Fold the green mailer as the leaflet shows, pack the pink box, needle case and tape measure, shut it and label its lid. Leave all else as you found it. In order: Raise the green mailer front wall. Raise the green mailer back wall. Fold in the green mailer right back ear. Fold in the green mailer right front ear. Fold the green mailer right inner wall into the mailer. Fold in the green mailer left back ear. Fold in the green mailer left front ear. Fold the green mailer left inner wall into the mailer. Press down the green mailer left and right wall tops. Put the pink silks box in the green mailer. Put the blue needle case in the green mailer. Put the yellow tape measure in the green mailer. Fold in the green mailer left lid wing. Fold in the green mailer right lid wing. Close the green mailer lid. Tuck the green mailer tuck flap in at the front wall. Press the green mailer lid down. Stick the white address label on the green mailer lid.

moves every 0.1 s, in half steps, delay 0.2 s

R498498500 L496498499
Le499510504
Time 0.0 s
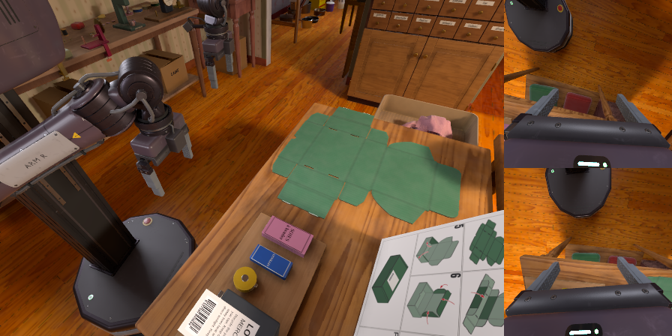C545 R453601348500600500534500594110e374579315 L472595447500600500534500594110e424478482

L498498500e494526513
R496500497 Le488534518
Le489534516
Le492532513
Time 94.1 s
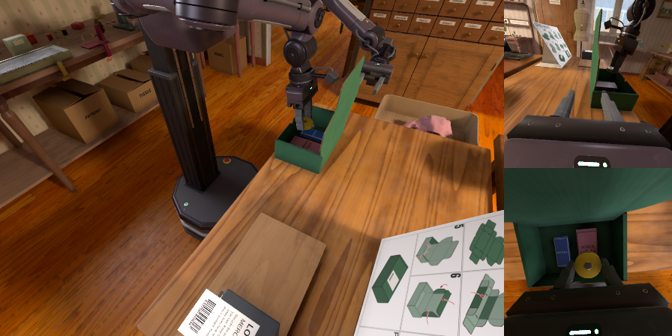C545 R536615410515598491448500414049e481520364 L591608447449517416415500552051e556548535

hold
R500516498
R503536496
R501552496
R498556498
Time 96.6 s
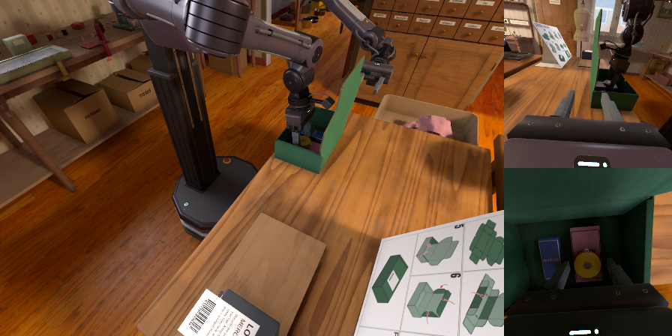C545 R536634410515599491449500414070e484531367 L592608445449516416415500552051e556549532

R498520498 L470504431491498506500
R496518501 L452500461493498503500
R495516503 L446496496496500501500
L443494510
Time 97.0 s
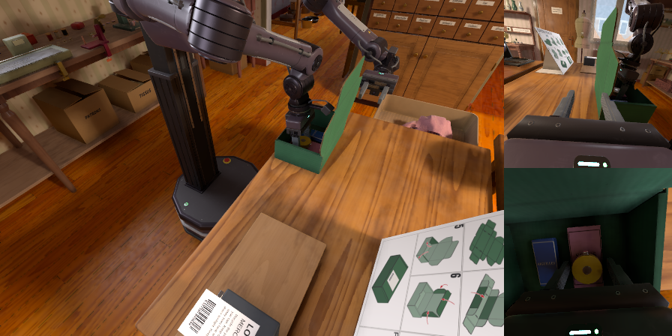C545 R536638410514599491448500414070e484533367 L588609433448509415414500552051e555555526

R498510502500500500500 L440494503500500500500
L445484490
L447474478
L456464472
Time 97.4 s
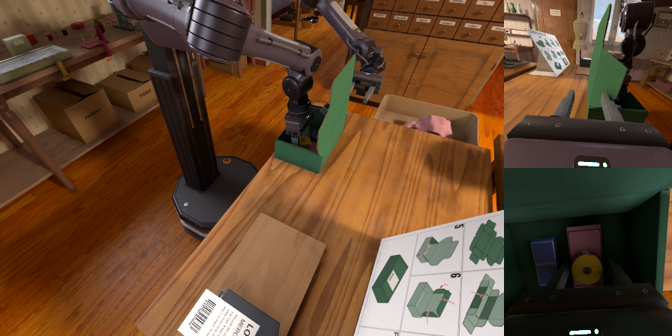C545 R536638410515598491449500414069e484533367 L576608434449509415414500551050e553553537

L465460467
L472458462
L475460459500500500490
L478468453
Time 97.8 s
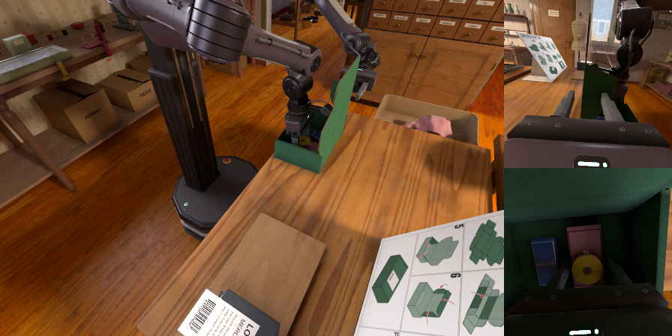C545 R536638410515598491449500414070e484533367 L568599426448509415414500552051e554550540

L481478452500500500468
L486486457
L492494468502498502500
L499498484
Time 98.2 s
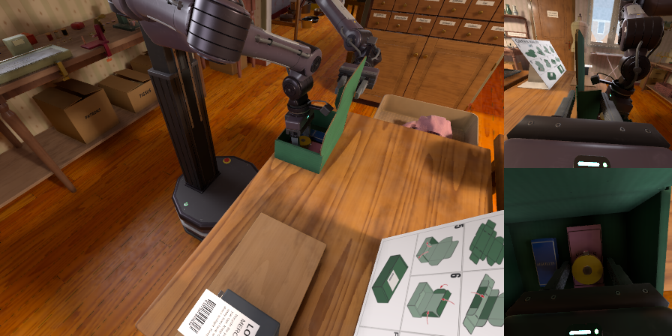C545 R536638410515598491449500414070e484533367 L565595416448509415415500552026e555550536

hold
L498500498500500500500
L498500500500500500491
L498500500500500500481
hold
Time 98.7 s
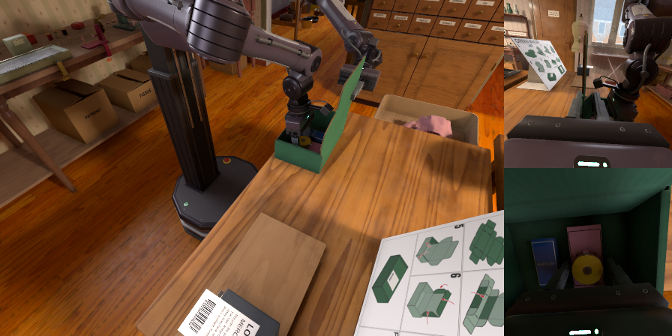C545 R536638410515598491449500414070e484533367 L565595415448509415414499552019e555551534

hold
hold
hold
hold
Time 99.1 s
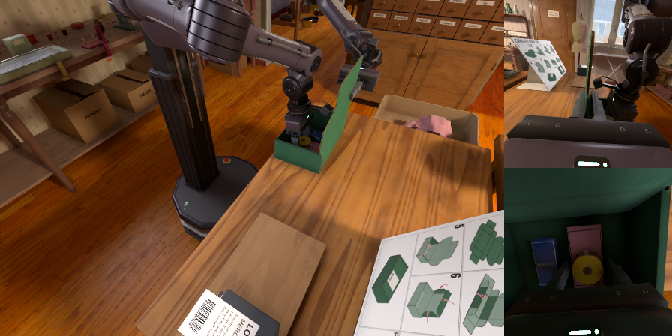C545 R536638410515598491449500414070e484533367 L565595415448508415415499552010e555551534

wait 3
L500500500
hold
hold
R496486499e502486500
R496458499
R496424499
R487408495
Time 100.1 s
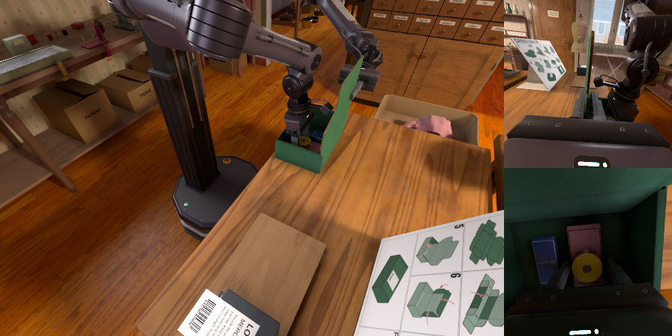C545 R536634410515598491449500414070e484530367 L565595415448508415414499552010e555551534

R469412478
R453430459505500497460
R453456446516500491460
R462476444525502486460
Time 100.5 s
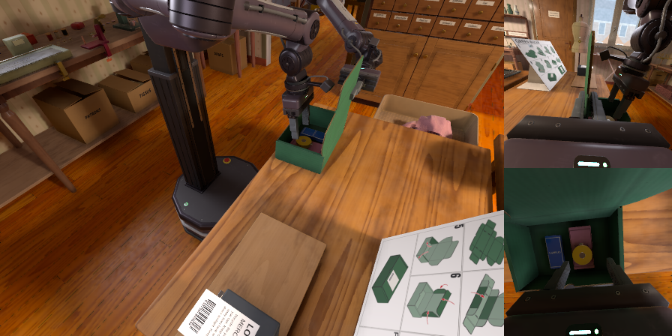C545 R529615404517598494449504414070e475520359 L565595415449508415414499552010e555551534

R471488448528502481500
R477492451530500479500
R477494451530500481460
R479492451530500481460
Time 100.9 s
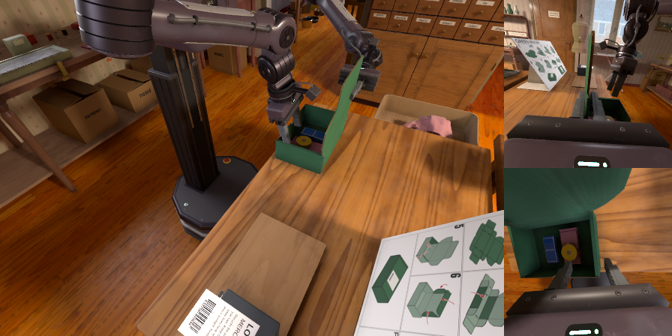C545 R524612393529595512450526417046e445523345 L565595415449508415414499552010e555551534

R486490453530500479468
R495488450530502479500
R506486448530502481500
R515482450530500481500
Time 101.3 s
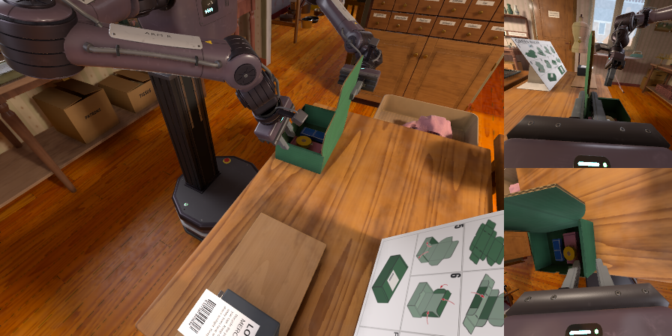C545 R521610382543584533455552427015e422526344 L565595415449508415414499552010e555551534

R519480451530500481500
R517480450528502481500
R514482460523502484500
R509486473516500489500
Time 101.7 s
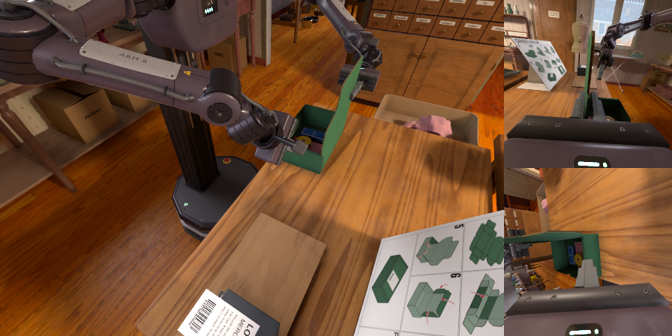C545 R525606369555565552465574443000e416528345 L565595415448508415414499552010e555551534

R505492487
R500498498502500498500
hold
hold
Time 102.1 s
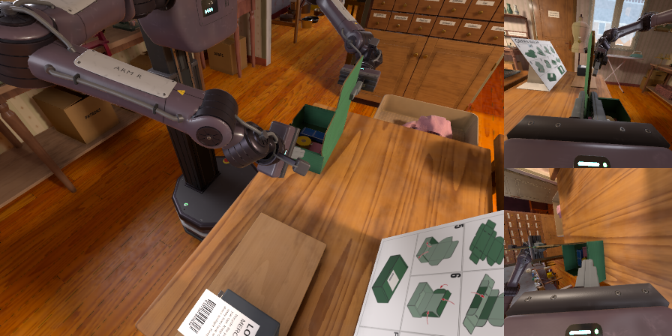C545 R526605367558560555468579447000e416529345 L565595415448508415414499552010e555551534

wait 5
R501500504
hold
R500498502
hold
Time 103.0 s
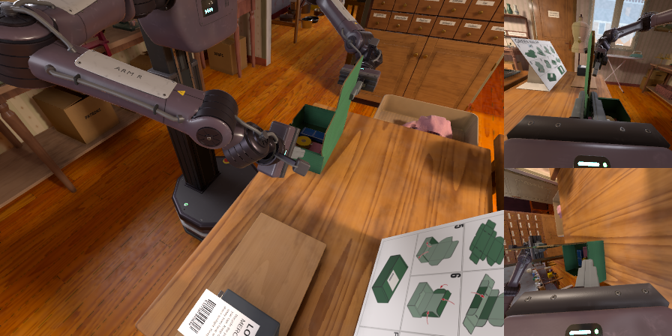C545 R526605367558560555468579447000e417529345 L565595415448508415414499552010e555551534

hold
R520496490e529492495
R547494478
R572492473500498500500
R581492479500496500500
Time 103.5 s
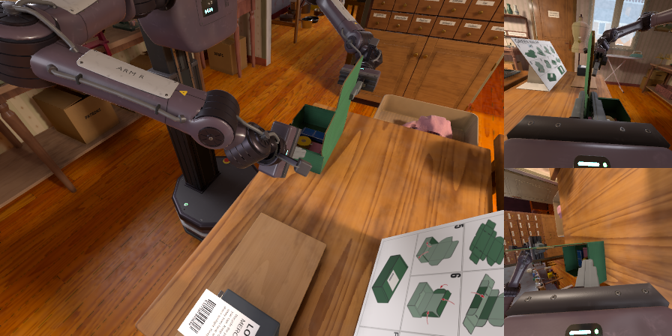C545 R532604364558560555468579447000e422528344 L565595415449508415414499552010e555551534

R561490511
R527490542
R492492543
R471496533
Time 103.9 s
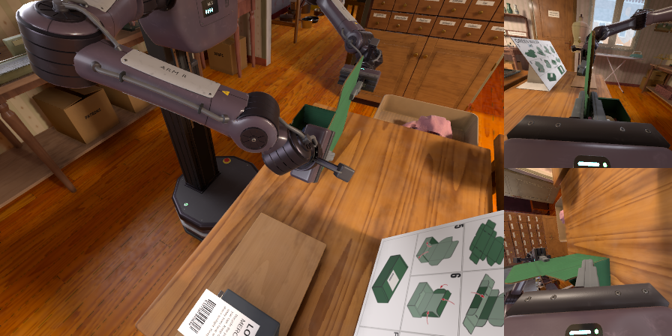C545 R545602366556560557469579447000e434529344 L565595415448508415414498552010e555551534

R466496532
R468494541
R478492553
R489490561
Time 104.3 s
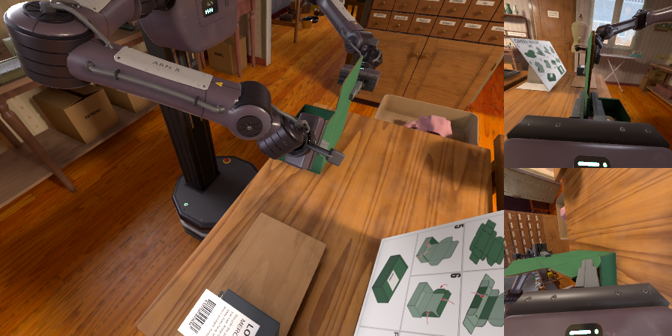C545 R538602373557560556469579447000e427529344 L564595415447508415415499553010e555551534

R504488564
R517486562
R520486555
R518488546 L498500500500498498500
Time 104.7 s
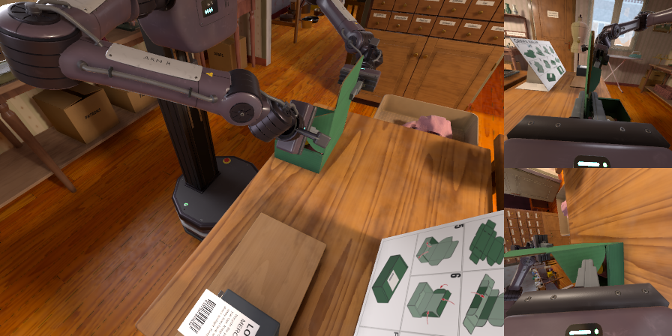C545 R539600386557561556469579447000e427530344 L565595415448508415415499552010e555551534

R504492533e516498499 L491502502498498491500
R492502519e504496501 L484502507493498484500
R484508511 L480502510488498479500
R479512512 L473504513484500475500
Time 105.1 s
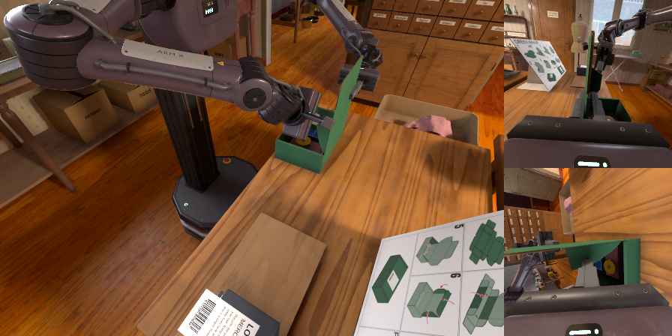C545 R540599392557560556469579447000e429529344 L564595416448509415415503552010e555550536

R477516512 L471506515483500472500
R479520512 L470510517481500470500
R479522512 L470512517482500468500
R480524510 L470514517482500468500
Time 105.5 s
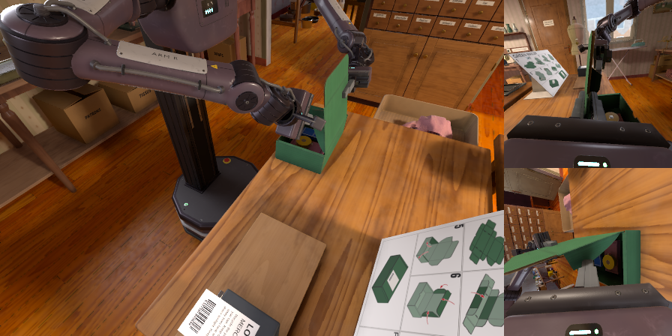C545 R535602395557560556469579447000e426530344 L558596419451508413418529549010e553549541

R482524511 L470516517482502468500
R484524511 L473518515482502468500
R486524510 L475518514483502470500
R488522508 L477518514483502472500
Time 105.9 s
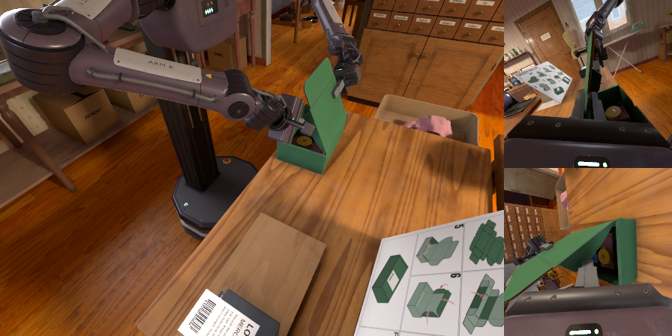C545 R531608397557560556469579447000e424532344 L552600422453507412428555543010e552549544

R491520506 L480518510486500477500
R493516505 L482514509489500482500
R495510503 L489508506494502489500
hold
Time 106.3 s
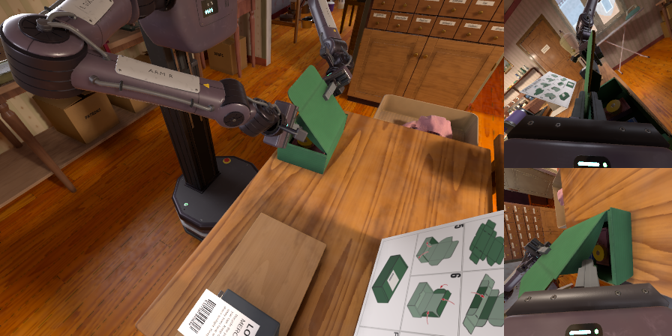C545 R530612398557560556469579447000e424534344 L549603424455506411438570536010e551550546

hold
hold
hold
hold
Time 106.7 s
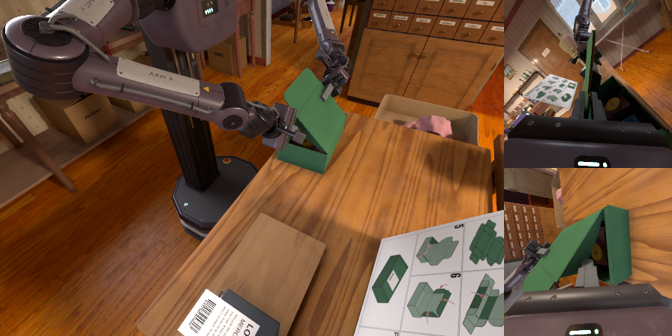C545 R529613398557560556469579447000e424534344 L548604425454506411441572535010e551550546

hold
R487492481
R475480461498500500500
R467456457490502500500
R464436465480506500500
R470424484472508499500
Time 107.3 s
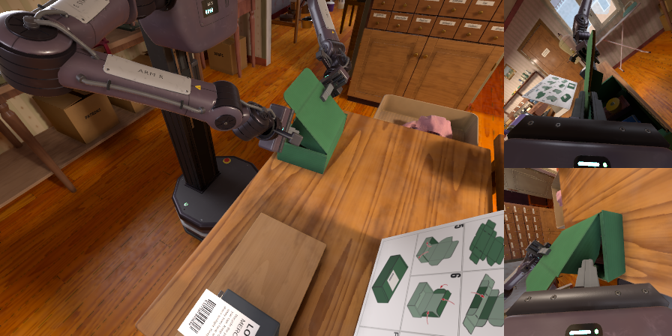C545 R524606390557563552468576443000e417531345 L548604425454506411441572536010e551550545

R479418502467508500500
R486414510465508502500
R490418512463508501500
R501438527463508501500e545470490
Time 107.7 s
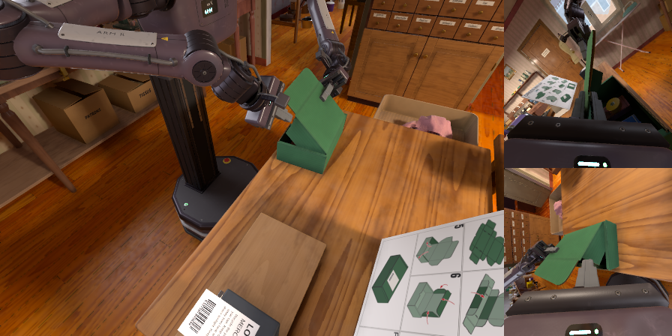C545 R520590390560573534465562430000e407526347 L548604425454506411441572536010e551550545

R515460541465508502500
R527482552467508500500
R535498562467508500500
R537502564469508500500
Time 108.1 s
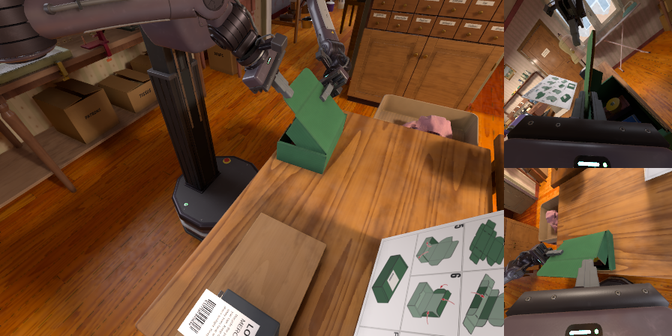C545 R522581398561579509460541418000e423519344 L548604425454506411441572536010e551550545

R535502563471508501500
R534504567474506499500
R536508580482504499500e658440603
R534516590490504500500e630426622
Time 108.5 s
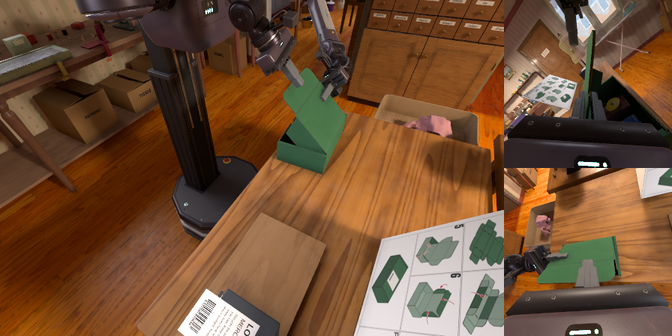C545 R532582414561578487455521413000e463509354 L548604425454506412441572536010e551550545

R525524586494502501500e598442618
R509534573e569480590
R487546546e547512555
R476556522e533530531
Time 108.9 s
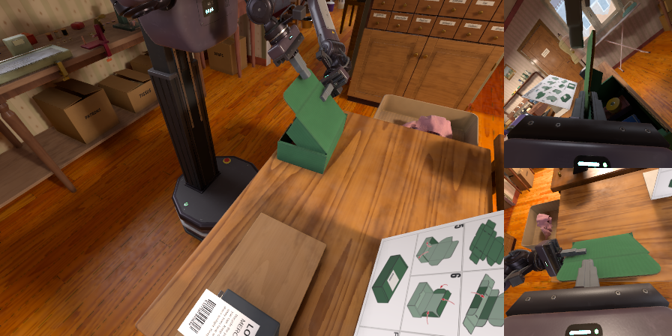C545 R537588431561577482453517413000e487497379 L548604425454506412441573536010e551550545

R482564507
R496568499
R510558492
R517544487 L498494498498498502500
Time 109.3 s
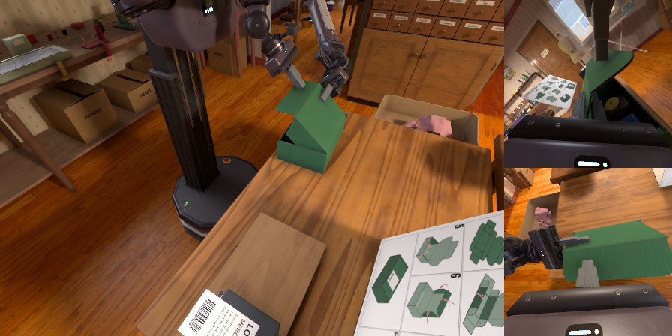C545 R536601432561577482454517413000e493504384 L548605425454507412442573536011e552550545

R514534488 L496498499496500497500
R510532492 L489502502493500493500
R505532493 L485508503488500486500e506498487
R503528494 L479518506488502479500e518486471
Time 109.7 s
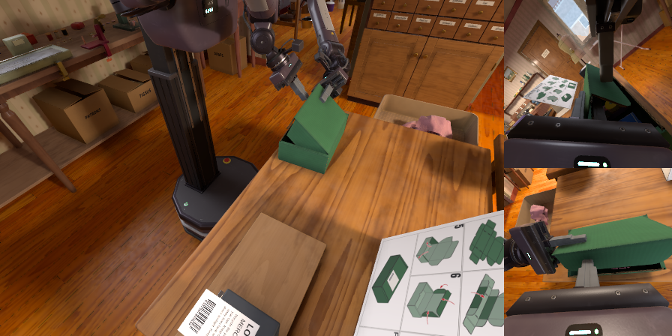C545 R539608431561578483454517413000e493509383 L548605425456505411446578532010e551550545

R499528496 L478520508488504477500e521482461
R496526497 L480522509486502477500e521486453
R494524501 L482524509486502477500e517494450
R491522502 L482524509488502479500e513500450
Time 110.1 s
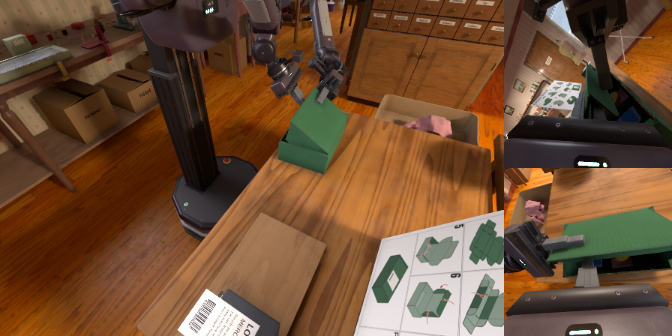C545 R539614431560578483454517413000e495513383 L546610427456504410461589523010e555546538

R489518504 L484522507489502482500e509508453
R489512502 L489516506490502486500e505510460
R494506501 L491508504495502493500
L491504502498502498500
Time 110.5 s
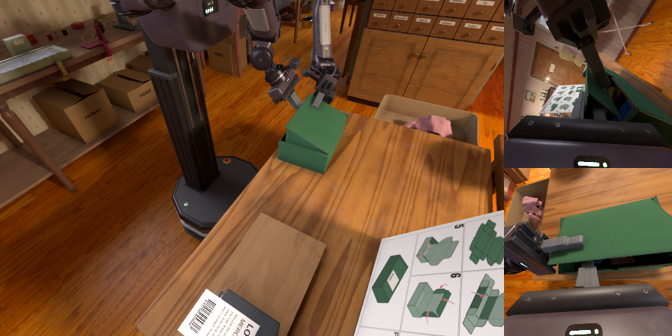C545 R537618432560578483454517413000e496517385 L544614428456503410472595516010e558546529

hold
hold
R487484504
R473470511
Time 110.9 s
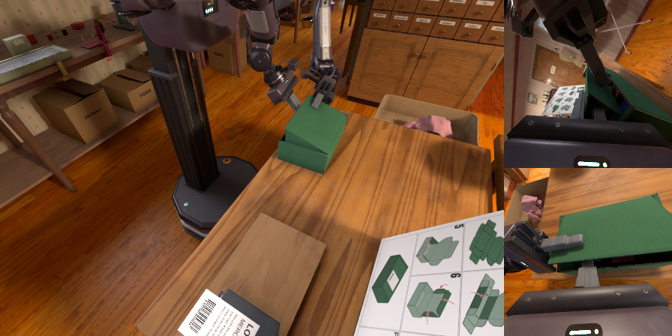C545 R537619432560578483454517413000e496517385 L544614428456503410473595516010e558546528

R471446505
R478432488502500502500
R501452462504498509500e450456432
R525480442509496516500e433472414
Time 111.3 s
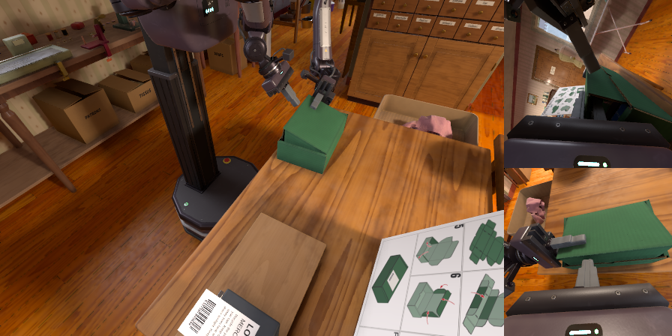C545 R532608432560578484454517413000e494511383 L544614428456503410473595516010e558546528

R530498447509496516500
R521508465506498509500
R511518484503500505500
R503522494 L498500502500500500511
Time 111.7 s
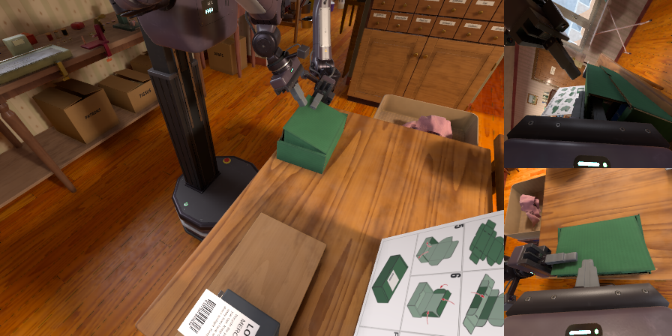C545 R537607422552585489454517413000e483508369 L543614428456503410473595516010e558546528

hold
R496504499
hold
L502496502
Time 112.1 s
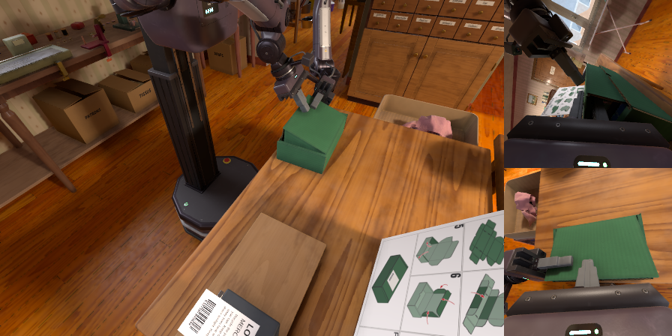C545 R538610421551585490453517413000e483510368 L543614428456503410473595517022e558546528

L512496521
L525496543
L535496562
L542496569502498502508
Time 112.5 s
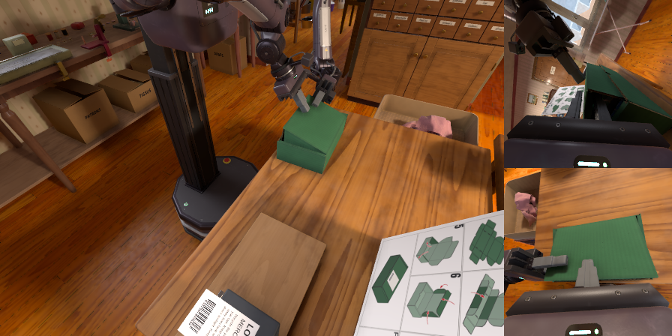C545 R538610421551585490454517413000e483510368 L548614434456503410473595516022e557545532

R495510503499498504500 L540494560506490511500
R493522503499498508500 L534492545510484520500
R491528502496500511500 L529490532512480525500
R491528502496500511500 L525488521513478527500e483488546
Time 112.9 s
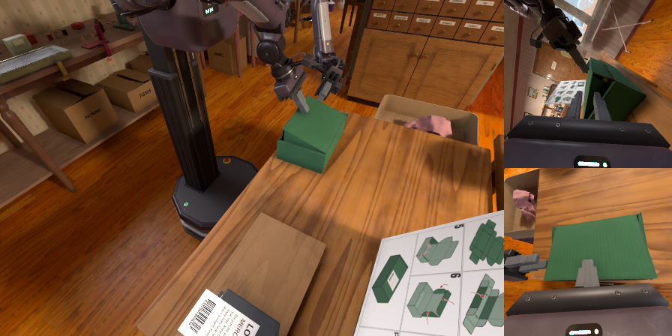C545 R538612422549587489454515413000e484511369 L556613446462504408464591519028e555544542

R491528502498498512500 L520490514513478527500e478490551
R491528502500498512500 L516492511513478527500e477492549
R492526501500500510500 L514492511513478527500e478490543
R494522501500500510500 L515490509516478525500e479486537
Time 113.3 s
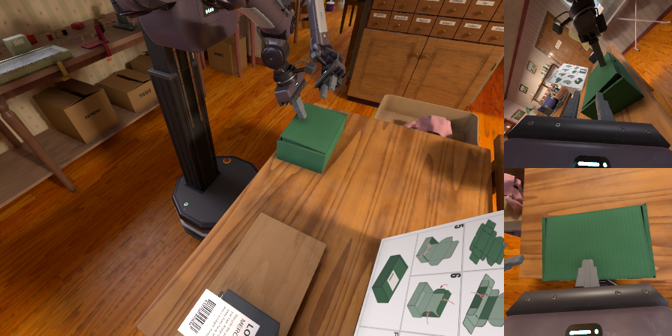C545 R536619422541591488453509412000e487514372 L561611450477507403442579519030e550541553

R496514499 L515490507516478525500e477486538
R496504499 L513492506513478527500e477490534
R493486497505500495500 L511494506513478527500
R489468492508500489500 L511492506514478525500
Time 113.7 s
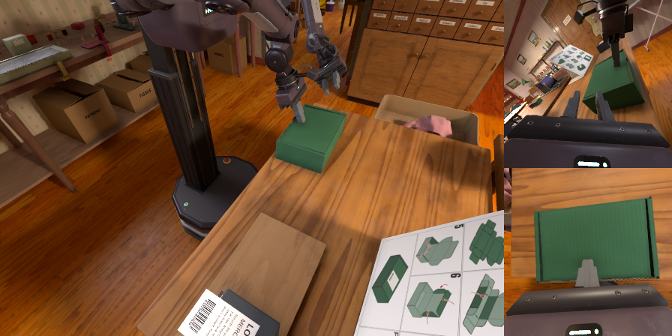C545 R536621422537592488453507412000e488516373 L565610452492514401424563516030e545538562

R492454488507502485500 L507490503514478525500
R492456490507502485500 L504492503514478525500e479490527
R494474497 L500496502510486514500
hold
